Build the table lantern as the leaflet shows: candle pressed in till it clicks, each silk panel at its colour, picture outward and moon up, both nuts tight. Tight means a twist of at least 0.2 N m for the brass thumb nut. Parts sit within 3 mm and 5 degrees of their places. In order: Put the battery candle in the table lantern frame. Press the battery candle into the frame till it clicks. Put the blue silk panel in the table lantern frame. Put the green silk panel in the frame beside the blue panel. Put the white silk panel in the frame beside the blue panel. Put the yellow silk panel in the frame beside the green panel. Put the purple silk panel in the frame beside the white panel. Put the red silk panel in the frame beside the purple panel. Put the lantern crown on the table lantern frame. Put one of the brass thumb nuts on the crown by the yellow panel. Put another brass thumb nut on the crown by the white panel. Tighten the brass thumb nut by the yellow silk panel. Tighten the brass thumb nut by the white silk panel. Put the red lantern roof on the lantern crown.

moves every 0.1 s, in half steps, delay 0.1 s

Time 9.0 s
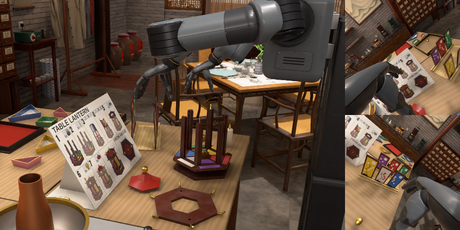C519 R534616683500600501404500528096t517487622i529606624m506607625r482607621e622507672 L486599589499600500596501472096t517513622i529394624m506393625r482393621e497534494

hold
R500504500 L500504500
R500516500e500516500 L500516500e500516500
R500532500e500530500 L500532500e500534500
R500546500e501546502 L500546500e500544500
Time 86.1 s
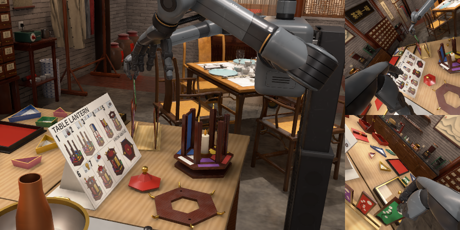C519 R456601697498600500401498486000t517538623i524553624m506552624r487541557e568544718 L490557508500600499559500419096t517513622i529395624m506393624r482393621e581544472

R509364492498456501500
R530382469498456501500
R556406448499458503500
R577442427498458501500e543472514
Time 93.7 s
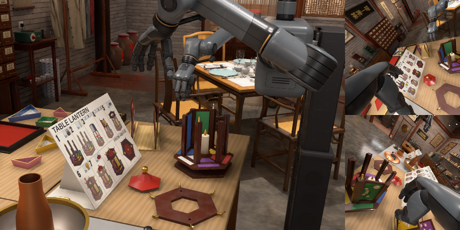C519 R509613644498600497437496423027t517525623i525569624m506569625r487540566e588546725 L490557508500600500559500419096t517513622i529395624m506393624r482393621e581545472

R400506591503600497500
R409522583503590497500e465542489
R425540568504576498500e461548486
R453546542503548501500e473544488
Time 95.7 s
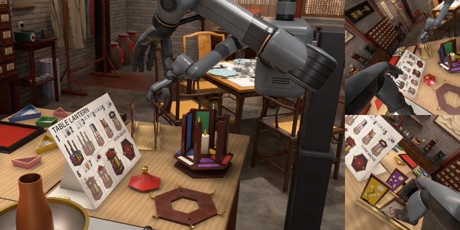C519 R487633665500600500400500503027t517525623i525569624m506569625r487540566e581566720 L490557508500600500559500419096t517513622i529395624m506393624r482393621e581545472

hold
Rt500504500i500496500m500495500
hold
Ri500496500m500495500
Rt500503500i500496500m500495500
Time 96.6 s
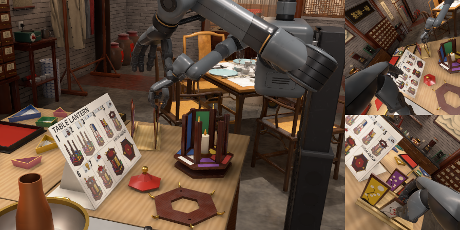C519 R487633665500600500400500503011t517531623i525560625m506558625r487540566e581566720 L490557508500600500559500419096t517513622i529395624m506393624r482393621e581545472

Rt499503500i500495500m500495500
Rt499503500i500495500m500495500
Rt500504500i500495500
Rt501505499i500497499m500497498
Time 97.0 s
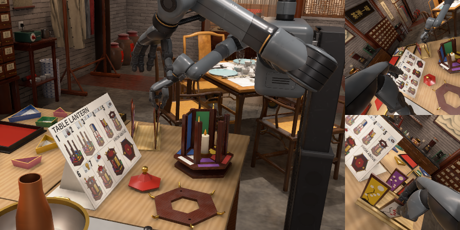C519 R487633665500600500400500503003t517534624i524554625m506553625r487540566e581566720 L490557508500600500559500419096t517513622i529395624m506393624r482393621e581545472

Rt502520493i499492496m500490494r500500498
Rt504532485i499486493m500484490r500500497
Rt505535482i499484492m500482489r500500497
R502500499t506535482i499483492m500481489r500500497
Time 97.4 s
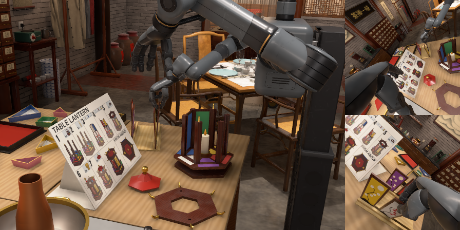C519 R487633665500600500400500503000t516537623i524552624m506553624r487540564e581566720 L490557508500600500559500419096t517513622i529395624m506393624r482393621e581545472

R502492499r500500497
R502478499r500500497
R500454500500492500500m500481488r500500497
R501428502500478500500
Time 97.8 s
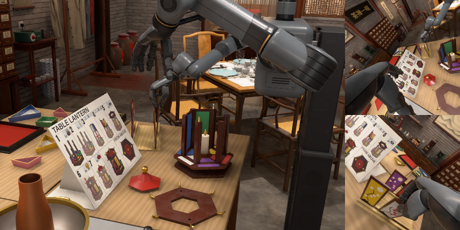C519 R487629665500600500400500500000t516537623i524552624m506552624r487540560e582563721 L490557508500600500559500419096t517513622i529395624m506393624r482393621e581545472

R501412502499458498500t506535481r500501498e511424515
R501408502499434498500e510408513
R501408502500420500500e508414508 Le498504501
R499412503500418500500t505534482i498481491r500501499
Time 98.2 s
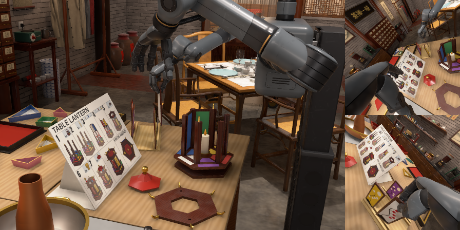C519 R488610665500600500409500458000t517538622i524553624m506552624r487541558e584547724 L490557508500600500559499419096t517513622i529395624m506393624r482393621e581545472

R496414502500420500500
R498414501497416499500
R499408498497410499500
R499404498497406499500
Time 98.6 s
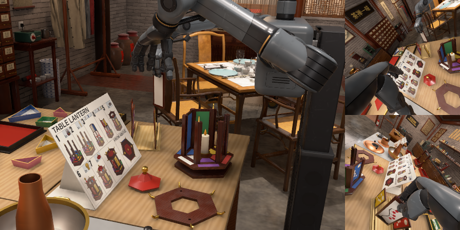C519 R488591665499600500451500413000t517538622i524553624m506552624r487542557e579540722 L490557508500600499559500419096t517513622i529395624m506393624r482393621e581545472

R498406496499404498500
R505422482498402496500
R514444461498402496500
R528470429499402498500e415500445
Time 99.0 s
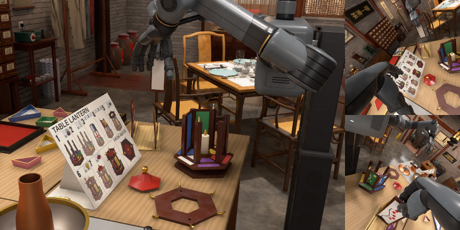C519 R489574661500600498520499402000t517538622i524553624m506552624r487542557e562541714 L490557508500600499559499419096t517513622i529395624m506393624r482393621e581545472

R542488401501402497500e422498440
R549496383501402497500
R551500377501404497500
R553500377499404498500e430482415
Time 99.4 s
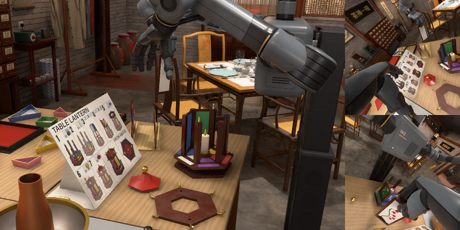C519 R499573638501600499579498439000t517538622i524553624m506552624r487542557e546542700 L490557508500600499559500419096t517513622i529395624m506393624r482393621e581545472

R553500377499404498500e440450406
R552500379502406499500e447434392
R553500377500406500500e456426378
R552498379499408498500e470428369
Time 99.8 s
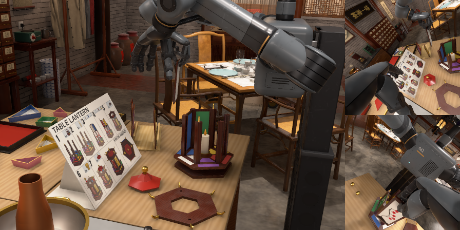C519 R510573612502600500600498506000t517538622i524553624m506552624r487542557e535529677 L490557508500600499559499419096t517513622i529395624m506393624r482393621e581545472

R549500387499412498500e486432367
R539506413500432500500e499448392
R526510445500454500500e506466428
R511512476498478501500e506480463
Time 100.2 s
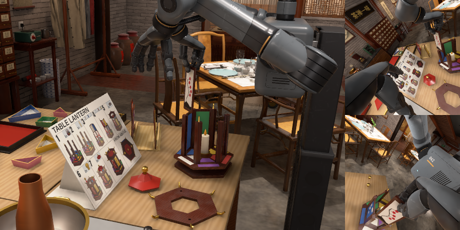C519 R519574592502600503583497555000t517538622i524553624m506552624r487542557e533518654 L490558507500600500559500419096t517513622i529395624m506393624r482393621e581545472

R502512495498492501500e504488485
R500508504e503492497
hold
hold
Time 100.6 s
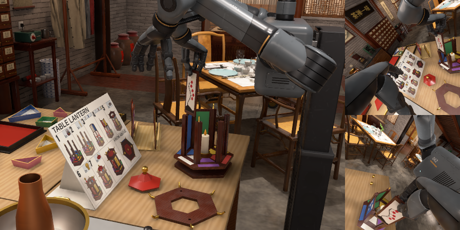C519 R519576592502600502581497558000t517538622i524553624m506552624r487542557e534516652 L490557508500600499559499419096t517513622i529395624m506393624r482393621e581545472

hold
hold
hold
R499502503500498500500
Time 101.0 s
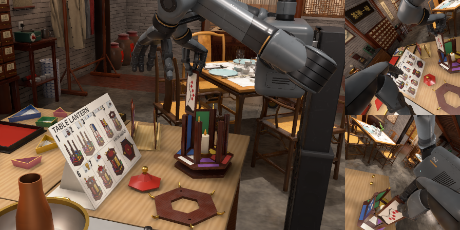C519 R519576592502600502581497558000t517538622i524553624m506552624r487542557e534516652 L490557508500600500559500419096t517513622i529395624m506393624r482393621e581545472

R501504502502496499500
R503508501504492498500
R502508499503490497500
R503510501503490497500
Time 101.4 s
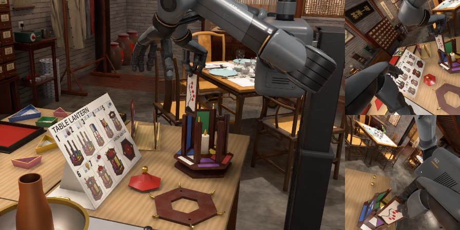C519 R520577592503600504578495562000t517538622i524553624m506552624r487542557e534517650 L490557508500600500559500419096t517513622i529395624m506393624r482393621e581545472

R503510501504490498500
R503510501
R503510501
R501510502
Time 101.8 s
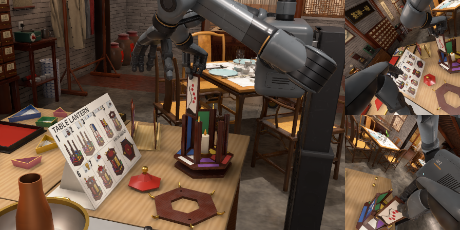C519 R520580592504600506575493565000t517538622i524553624m506552624r487542557e533519649 L490557508500600500559500419096t517513622i529395624m506393624r482393621e581545472

R500510500
R500510500
R500510500
R500508500
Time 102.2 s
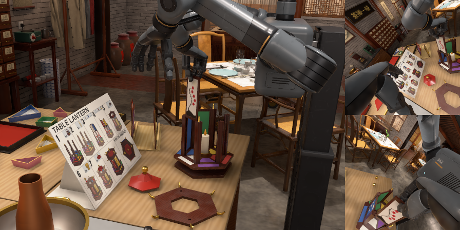C519 R520582592504600506575494565000t517538622i524553624m506552624r487542557e533520649 L490557508500600500559500419096t517513622i529395624m506393624r482393621e581545472

R500506500
hold
hold
hold
R501520502e498504496
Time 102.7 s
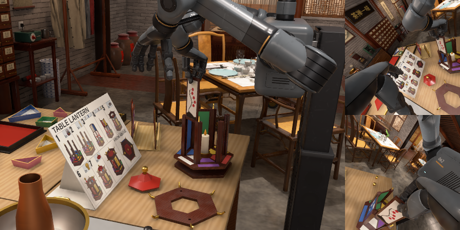C519 R520583592504600506575494565000t517538622i524553624m506552624r487542557e533520649 L490557508500600500559500419096t517513622i529395624m506393624r482393621e581545472

R501544502e496514495
R502566499e491530495
R500576500e490536491
R500582500e491538489
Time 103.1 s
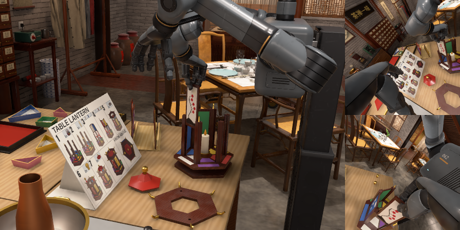C519 R520593592504600506575493565000t517538622i524553624m506552624r487542557e531526648 L490557508500600500559500419096t517513622i529395624m506393624r482393621e581545472

R500584500e492544491
R502582499e493544488
R503580501e495540489
R503568501
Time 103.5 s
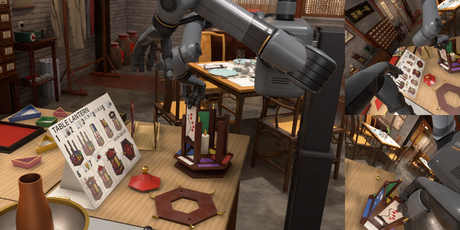C519 R520611592504600506576493565000t517538622i524553624m506552624r487542557e530535645 L490557508500600500559500419096t517513622i529395624m506393624r482393621e581545472

R502556499
R500536500
R502520499
R502508499
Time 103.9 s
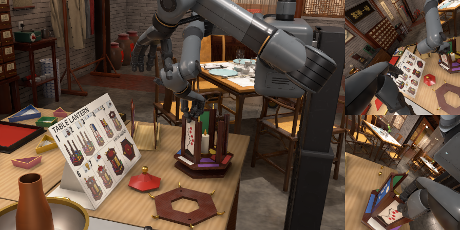C519 R520622592504600506576493565000t517538622i524553624m506552624r487542557e529540644 L490557508500600500559500419096t517513622i529395624m506393624r482393621e581545472

Rt506533483i498480490r500501499
R500500500500498500500
hold
hold
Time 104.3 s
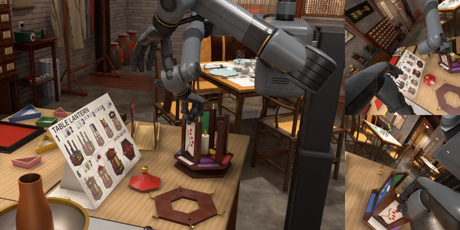C519 R520623592504600506575493566000t517538623i524553624m506552624r486543556e529541644 L490557508500600500559500419096t517513622i529395624m506393624r482393621e581545472

R500498500t503526489i499485493m500486492
Rt501509497i500495498m500495498
R500496500t500499500i500501500m500501500
R500494500t500499500i500501500
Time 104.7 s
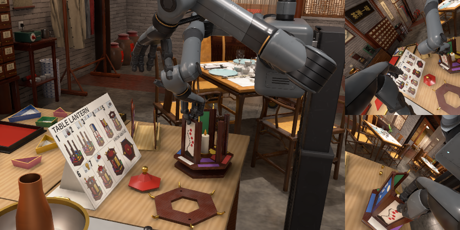C519 R520622592504600506575493566001t517536623i524555625m506553625r486543556e529540644 L490557508500600500559500419096t517513622i529395624m506393624r482393621e581545472

R500480500t500499500i500502500m500502500
R501466502t500499500i500502500e501478506
R502460506500502500500t500495500i501506500m500507500r500499502e500474511
R505462511500504500500t500489500i501511500m500513499r500499505e502472519
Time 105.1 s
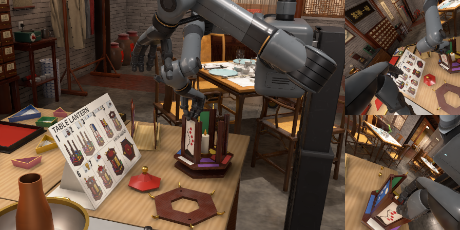C519 R520616592504600506575493565007t517534623i524558625m506556625r486543557e530536645 L490557508500600500559500419096t517513622i529395624m506393624r482393621e581545472

R509476535498512501500i501511500m500513499r500499505e499478544
R512492562498520501500t500494500m500508500r500499505e502478571
R504500585498528501500r500499505e507480586
R493500595498532501500r500499504
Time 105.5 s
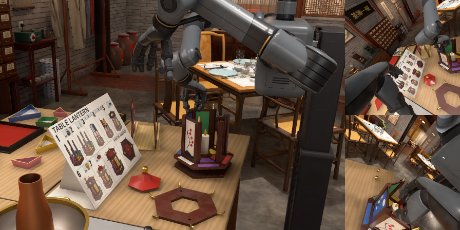C519 R521613604503600504584495555027t517524623i525569625m506569624r487541564e530531659 L490558508500600500559500419096t517513622i529395624m506393624r482393621e581545472

R476500595498532501500r500499503
R460500594498532501500
R441500591498532501500e521494563
R424500587499534503500
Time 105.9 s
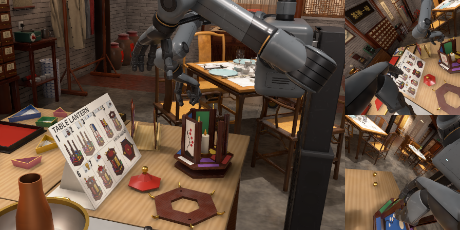C519 R513613624503600501594497533028t517524623i526569625m506569625r487540566e534530677 L490557508500600500559500419096t517513622i529395624m506393624r482393621e581545472

R406500584499534503500
R393504581499532503500e499524507
R389522572500528504500e488534481
R398538557502522504500e481552462
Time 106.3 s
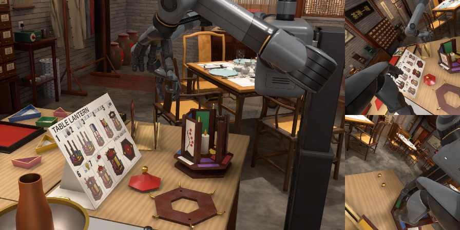C519 R491615641501600499600499509028t517524623i526569625m506569625r487540567e534535679 L490557508500600499559500419096t517513622i529395624m506393624r482393621e581545472

R434546535501514502500e481550462
R471542513501506502500
R490524502
R499508498
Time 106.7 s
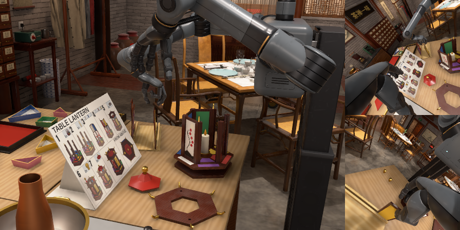C519 R482623646501600500600499502028t517524623i526569625m506569625r487540567e532544673 L490557508500600500559500419096t517513622i529395624m506393624r482393621e581545472

R502500499
hold
R500502500
R504514494500504500500
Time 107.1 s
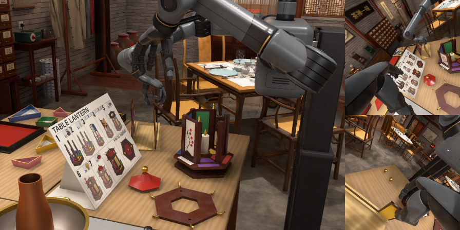C519 R482623646500600500600500503028t517524623i526569625m506569625r487540567e532544673 L490557508500600500559500419096t517513622i529395624m506393624r482393621e581545472

R507528491501506502500
R509536492501506502500
R508538494500504500500
R505532496
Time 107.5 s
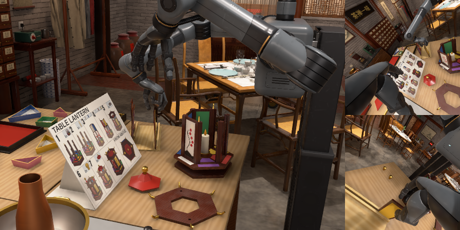C519 R484630645500600500600500499028t517524623i526569625m506569625r487540567e532548673 L490557508500600500559500419096t517513622i529395624m506393624r482393621e581545472

R501522497
R498510501
hold
hold
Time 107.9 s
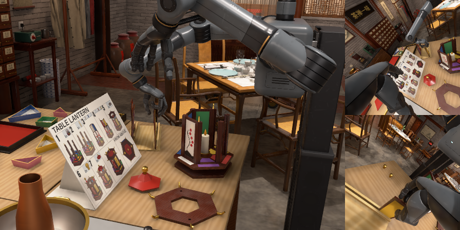C519 R484633645500600500600500498028t517524623i526569625m506569625r487540567e532550672 L490557508500600500559500419096t517513622i529395624m506393624r482393621e581545472

hold
Rt500504500i500495500m500495500
hold
Ri499495500m500495500
Rt500503501i499494500m500495500
Rm500495500
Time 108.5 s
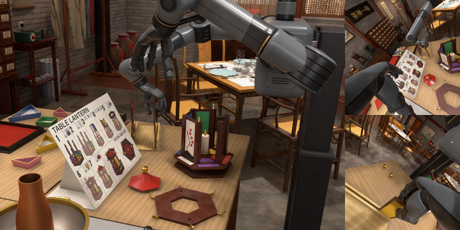C519 R484633645500600500600500498019t517528623i525563625m506563625r487540567e532550672 L490557508500600500559500419096t517513622i529395624m506393624r482393621e581545472

Rt500504500i499494500m500495500
Rt500506500i499494500m500495500
Rt500506500i499494500m500495500
Rt500505500i499494500m500495500
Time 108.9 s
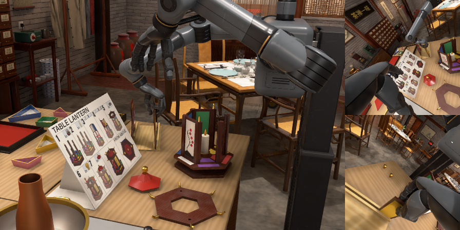C519 R484633645500600500600500498007t517533624i524556625m506557625r487540567e532550672 L490557508500600500559500419096t517513622i529395624m506393624r482393621e581545472

Rt500506500m500495500
Rt500508497i500495497m500497498
R500500500498502501500t502523491i499488494m500491494r500500498
R500490500t505535482i499482490m500485490r500500497
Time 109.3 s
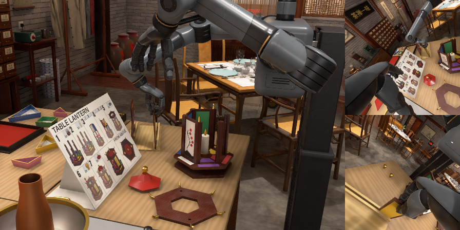C519 R484633645500600500600500498001t517536624i524553625m506554625r487540566e532550672 L490557508500600500559500419096t517513622i529395624m506393624r482393621e581545472

R501470502t506537480i498479490m500483490r500500497e502476510
R501436502m500483490r500500497e502456514
R500400500r500500497e506440519
R500374500i498478489r500500497e511432521
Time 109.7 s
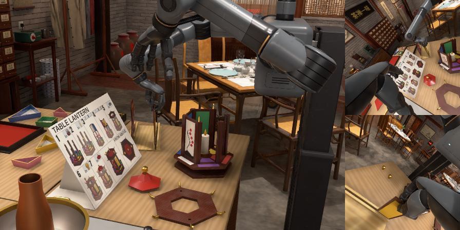C519 R484624645499600499600501498000t517538623i524553625m506553624r487540562e533541676 L490557508500600500559500419096t517513622i529395624m506393624r482393621e581545472

R500366500r500500497e513430516
R501364502e513434510
R501364502r500501498e512438503
R512370497501498497500e517440504
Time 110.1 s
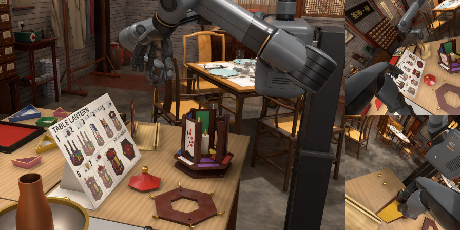C519 R484595645499600499600501498000t517539623i524553625m506553624r487540559e536526679 L490557508500600500559500419096t517513622i529395624m506393624r482393621e581545472

R532382493501496497500e525440513
R565408485499490498500r500501498e538442532
R602446478499484498500e547450547
R623476473501480497500e550460550
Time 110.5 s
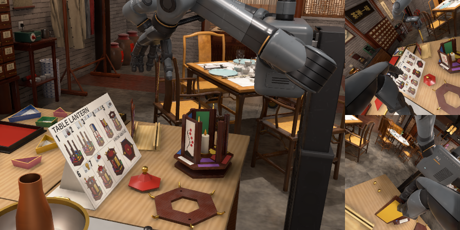C519 R494572642499600499600501503000t517539623i524553625m506553624r487542557e544514685 L490558508500600500559500419096t517513622i529395624m506393624r482393621e581545472

R628492468501478497500e544468540
R617498464498478496500e534476529
R608500462498478496500e524480516
R597502462500478496500e515482504
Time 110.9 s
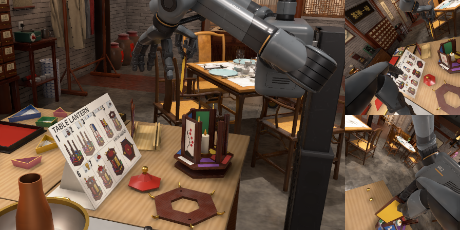C519 R520570635500600500598500519000t517539623i524553625m506553624r487542556e552508692 L490557508500600500559500419096t517513622i529395624m506393624r482393621e581545472

R587502460500478496500e508484494
R578502459498478496500e501486487
R571502458499478498500e494488481
R560502459499478498500e488488472
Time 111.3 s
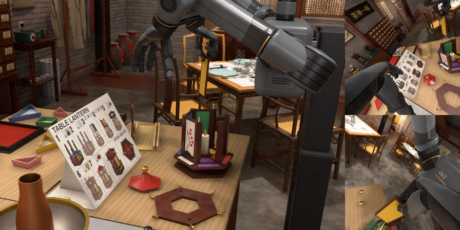C519 R538570627501600500593499536000t517539623i524553625m506553624r487542556e552504689 L490557508500600500559500419096t517513622i529395624m506393624r482393621e581545472

R550500459500478496500e483490466
R540500456501478497500e481492460
R529500457499478498500e479494457
R519506463499482498500e481498460
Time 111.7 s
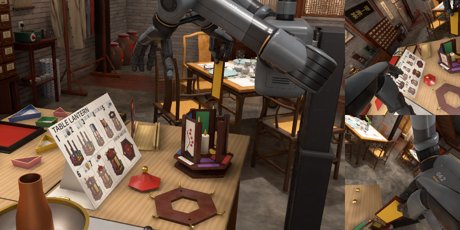C519 R548571618502600501586498551000t517539623i524553625m506553624r487542556e549502681 L490557508500600499559499419096t517513622i529395624m506393624r482393621e581545472

R510514474499488498500
R504520485499492498500
R500522496t507534481i498477488r500501500
R501518502
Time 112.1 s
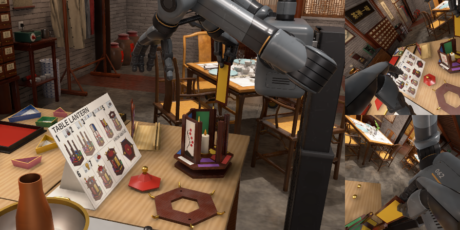C519 R550574613503600502581497558000t517539623i524553625m506553624r487542556e545504676 L490557508500600500559500419096t517513622i529395624m506393624r482393621e581545472

R501510502
hold
hold
hold
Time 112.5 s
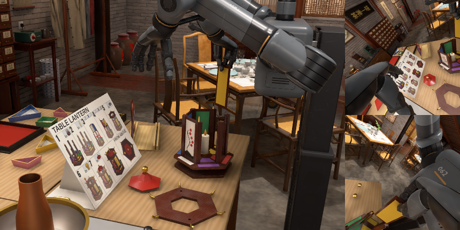C519 R550576613503600501582497558000t517538623i524553625m506553624r486543556e545504676 L490557508500600500559500419096t517513622i529395624m506393624r482393621e581545472

hold
R498504501500498500500
R499506503
R499510503502496499500
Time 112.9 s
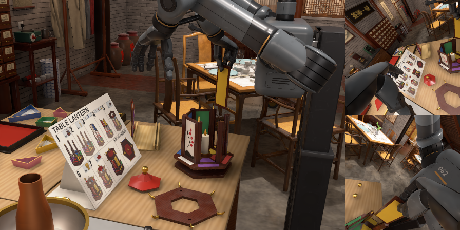C519 R550576613503600501581497559000t517538623i524553625m506553624r486543556e545505676 L490557508500600500559500419096t517513622i529395624m506393624r482393621e581545472

R498510501502494499500
R498510501501494497500
R500510500
R500512500502498499500e497498493
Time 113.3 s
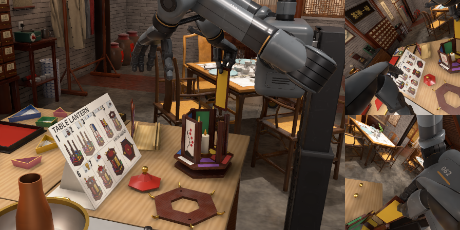C519 R550579613505600502579495561000t517538623i524553625m506553624r486543556e543506675 L490557508500600500559500419096t517513622i529395624m506393624r482393621e581545472

R501512502
R500510500
R500510500
R500510500
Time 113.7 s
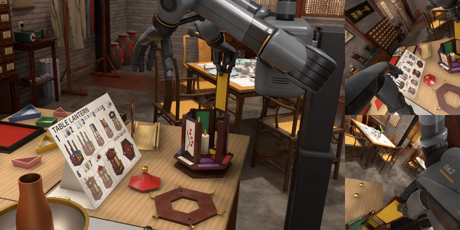C519 R550581613505600503578494562000t517538623i524553625m506553624r486543556e542507674 L490557508500600500559500419096t517513622i529395624m506393624r482393621e581545472

R500510500
R500508500
hold
hold
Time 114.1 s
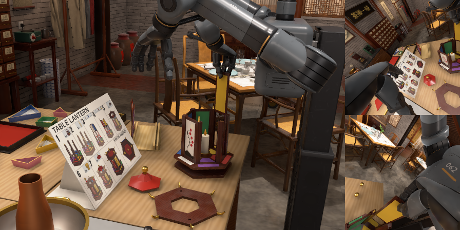C519 R550583613505600503579494562000t517538623i524553625m506553624r486543556e542507674 L490557508500600500559500419096t517513622i529395624m506393624r482393621e581545472

hold
R503522501
R501544502e489518494
R501564502e482526488
R500576500e478532485
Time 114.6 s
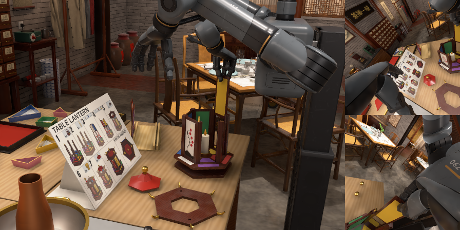C519 R550589613505600503579494562000t517538623i524553625m506553624r486543556e539511672 L490557508500600500559500419096t517513622i529395624m506393624r482393621e581545472

R502582499e478538484
R502584499498500501500e478544485
R500582500e480542485
R501580502e482542484
